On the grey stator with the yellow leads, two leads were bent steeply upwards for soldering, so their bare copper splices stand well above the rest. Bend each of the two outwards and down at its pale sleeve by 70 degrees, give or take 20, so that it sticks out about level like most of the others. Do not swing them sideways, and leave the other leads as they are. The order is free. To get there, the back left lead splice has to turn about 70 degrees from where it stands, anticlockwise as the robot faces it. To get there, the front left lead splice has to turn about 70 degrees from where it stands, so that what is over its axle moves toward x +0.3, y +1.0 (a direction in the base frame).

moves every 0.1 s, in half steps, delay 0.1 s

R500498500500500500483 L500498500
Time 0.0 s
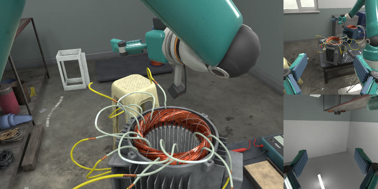C531 R492540368442514580420507441096e472487305 L344521378599516500499504400096e300494310

R503506505497500495500
R509518513491502489467
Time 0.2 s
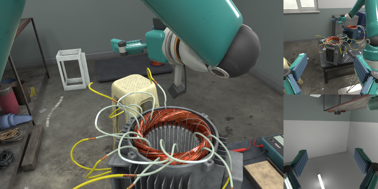C531 R493541369442515580420507441089e472487305 L344521378599516500499504400096e300494310

R518532524483506482500
R525546534479508478469
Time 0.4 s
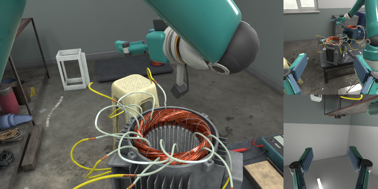C531 R495544371445524580419509442063e472487305 L344521378599516500499504400096e300494310

R529556541476506475500
R534560545475506473477
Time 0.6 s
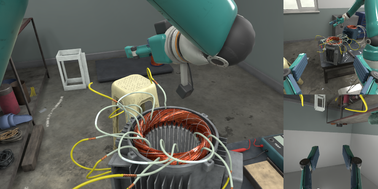C531 R498551376449536578419511442046e473488307 L344521378599516500499504400096e300494310

R534562545475508473500
R532562546477508472485
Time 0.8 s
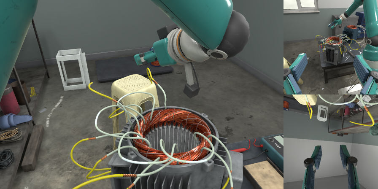C531 R501558381455548576419514443029e475489309 L344521378599516500499504400096e300494310

R531560544477508472500
R530560542475508473500
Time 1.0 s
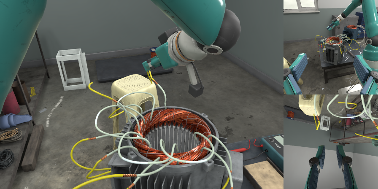C531 R505565386463558572419518444026e476491311 L344521378599516500499504400096e300494310

R524556540475510473500
R519550536475508473500
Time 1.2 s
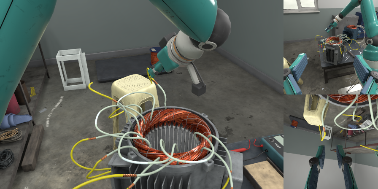C531 R507571391471568567419520444026e477492314 L344521378599516500499504400096e300494310

R511540528479508475500
R506528520482506480500
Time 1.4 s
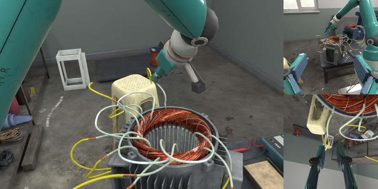C531 R509576394479576562420523445026e477493317 L344521378599516500499504400096e300494310

R501514509490504488500
R501502502
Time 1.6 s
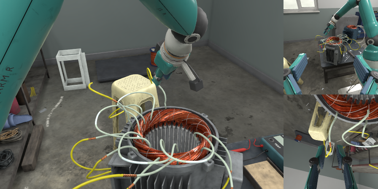C531 R509578396484580558420525445026e477493318 L344521378599516500499504400096e300494310

hold
hold
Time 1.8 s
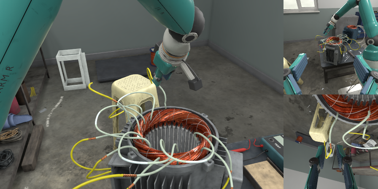C531 R509578396485580558420525445026e477493318 L344521378599516500499504400096e300494310

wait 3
R499496498
hold
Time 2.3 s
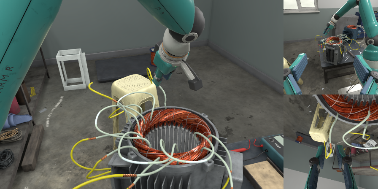C531 R509578396485580558420525445026e476493318 L344521378599516500499504400096e300494310

hold
hold
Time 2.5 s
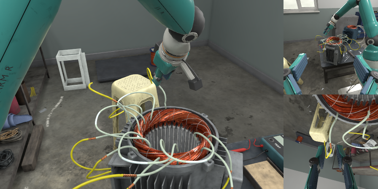C531 R509578396485580558420525445026e476493318 L344521378599516500499504400096e300494310

R499516510
R495532522
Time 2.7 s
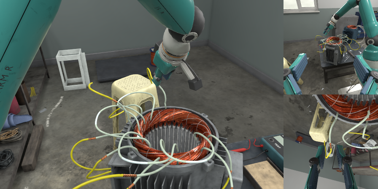C531 R509580396485580558420525445026e477493319 L344521378599515500499504400096e300494310

R494538528498500501500
R495534525498500501496
